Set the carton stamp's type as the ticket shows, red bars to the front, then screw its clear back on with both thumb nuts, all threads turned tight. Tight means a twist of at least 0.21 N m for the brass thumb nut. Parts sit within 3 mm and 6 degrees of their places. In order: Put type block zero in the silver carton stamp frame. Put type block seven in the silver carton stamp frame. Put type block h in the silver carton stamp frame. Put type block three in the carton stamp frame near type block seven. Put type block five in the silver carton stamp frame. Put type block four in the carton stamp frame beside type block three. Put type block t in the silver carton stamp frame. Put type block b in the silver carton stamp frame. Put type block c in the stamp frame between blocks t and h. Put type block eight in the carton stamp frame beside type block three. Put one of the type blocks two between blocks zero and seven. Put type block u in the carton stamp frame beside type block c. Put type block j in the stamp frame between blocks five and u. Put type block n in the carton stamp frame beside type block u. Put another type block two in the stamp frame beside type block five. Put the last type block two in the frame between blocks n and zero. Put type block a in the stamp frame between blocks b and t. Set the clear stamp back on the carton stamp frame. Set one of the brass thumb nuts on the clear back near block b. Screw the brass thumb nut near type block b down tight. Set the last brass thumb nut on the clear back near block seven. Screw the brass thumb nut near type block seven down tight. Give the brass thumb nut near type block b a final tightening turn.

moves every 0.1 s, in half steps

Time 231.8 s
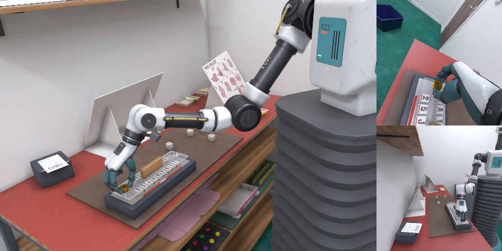C524 R440639454501600500415501447023t514529624i524567625m506567625r490540560l479540555e536595481

R502496498502604502500t503511497i499494498m500494498r500500497l500500498
R502496498502604500500i498493498l500501498
R502496498502602500500r500501498l500501498
R502496498502600500500l500501498
R502496498502600500500
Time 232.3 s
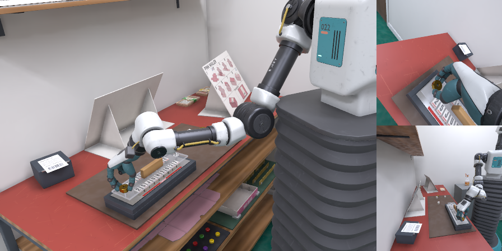C524 R441639454501600499406501534022t516529624i524567625m506567625r491541557l478541552e542596466

R502496498502600500500i499494498r499501499l500501499
R502496498502594500500t501505499i500497499m500498499
R502494498502580500500t500501500i500499500m500499500r500500501l500500501
R502494498502554500500t500498500i500502500m500502500r501499501l500499501
R502494500502526500500t500498500i500502500m500502500
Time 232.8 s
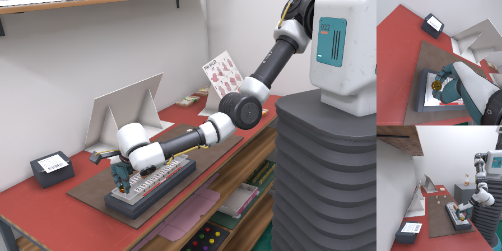C524 R440639454500600500448500585026t515527624i524568625m506568625r491541558l478541552e531584457

Rm500502500
Rm500499500
Rm500499500
R502498498
hold
R502482498
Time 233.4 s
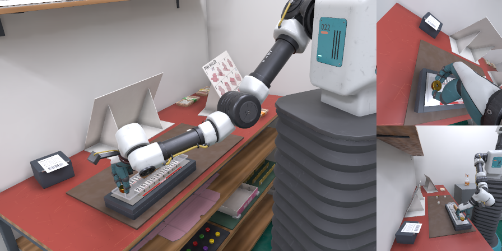C524 R440639454500600500448500586027t516526624i524569625m506568625r491541558l478541552e530583456

R502454498
R509440511500502500500t500494500i500505500m500506500r500500502l500500502
R520456537500508500500t500493500
R532476568500516500500t499494500i500505500r499501505l501499505
R542488598502522500500m500502500r499500504
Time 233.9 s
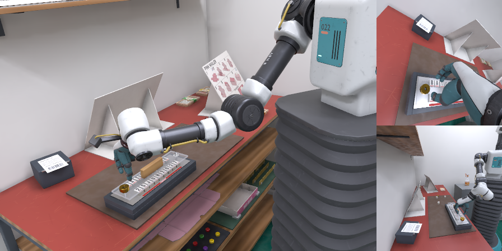C524 R444629461500600500453500588038t516520624i524574625m506573625r491541560l478540555e533587459

R548492615502524498500l500500503
R553496622502526498500t500499500r500500502l500500502
R553496620502526500500r500500502
R553498620502526500500r500500502
R553498620502526498500r500500502l500500501
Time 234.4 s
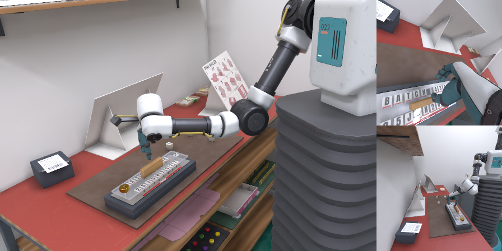C524 R457629492500600501474499597040t515519624i524575625m506574625r490541565l478540559e541598478

R555500620502526498500
R557502620502524498500
R558504618502524498500
R558506618500524500500
R558510616500524500500
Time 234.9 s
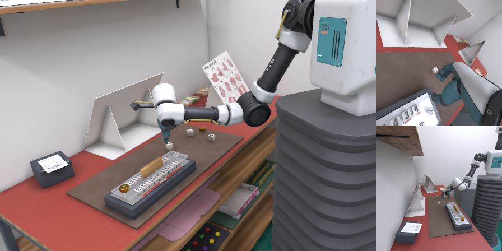C524 R471631523501600501496499600040t515519624i524575625m506574625r490541566l478540559e550601506

R560512618500522500500
R560514616500522500500
R560514616500522500500
R560516612500522500500
R562518615500520500500
